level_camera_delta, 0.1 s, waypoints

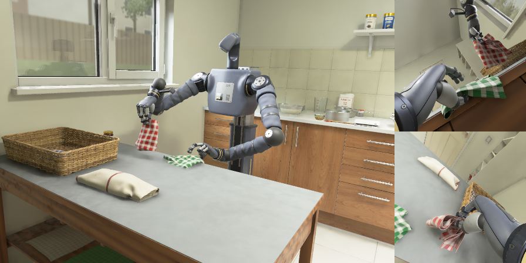R -248 275 1500, -5 100 -8, -51 -9 -85, 0, tips 14 37 125, 23 49 125, 6 52 127, -10 43 56, -22 42 51. L -9 441 1482, -77 37 -51, 31 93 21, 39, tips 16 -21 124, 24 -75 125, 6 -76 125, -10 -40 65, -21 -39 59. Base. Camera 463, 1 21 98, 100 -4 0

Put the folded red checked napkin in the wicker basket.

R500501500t506543476i494480490m497479486r500500500l500500500 L501492501499500499508t499506501i500497501m500498501r500500501l500500501 B500500500
